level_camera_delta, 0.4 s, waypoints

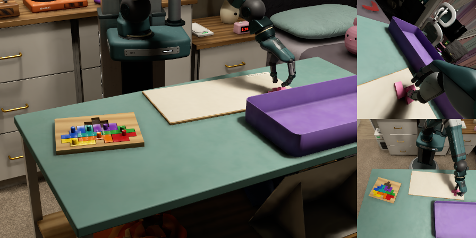R 330 657 1571, 0 100 0, 74 0 -68, 20, tips 15 29 124, 23 65 125, 7 65 126. Camera 712, 1 45 89, 100 -1 0

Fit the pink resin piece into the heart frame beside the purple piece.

R500521499500500500492t500505500i500497500m500495500
